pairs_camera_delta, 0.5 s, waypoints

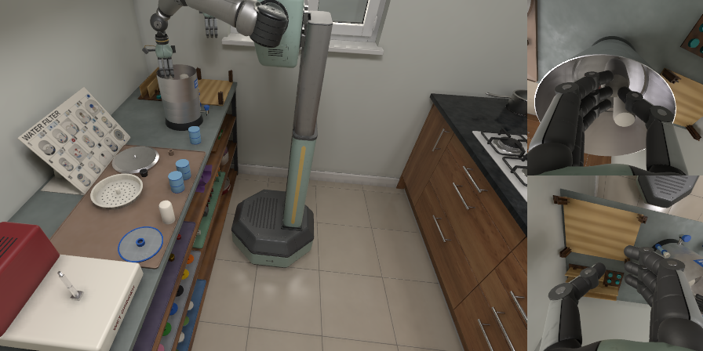R -287 -785 1647, -4 75 66, 17 66 -73, 25, tips 0 -23 145, 23 21 147, 0 21 146, -23 20 146. L -479 -512 1494, -4 76 65, -20 -64 74, 6, tips 0 13 145, 23 -12 147, 0 -11 146, -23 -11 146. Base. Camera 1723, 3 -75 -66

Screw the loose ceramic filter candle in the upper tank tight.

R: position x=-2 y=+0 z=+0 rotation rx=+0.0 ry=+0.1 rz=-0.1 grip=-1 thumb thumb_x=+0 thumb_y=+0 thumb_z=+0 index index_x=+0 index_y=+0 index_z=+0 middle middle_x=+0 middle_y=+0 middle_z=+0 ring ring_x=+0 ring_y=+0 ring_z=+0 | L: position x=-3 y=+6 z=+5 rotation rx=-2.1 ry=+46.6 rz=+39.9 grip=+5 thumb thumb_x=+0 thumb_y=+0 thumb_z=+0 index index_x=+0 index_y=+0 index_z=+0 middle middle_x=+0 middle_y=-5 middle_z=+4 ring ring_x=+0 ring_y=+0 ring_z=+0 | base forward=+0 left=+0 turn_left=+0.0
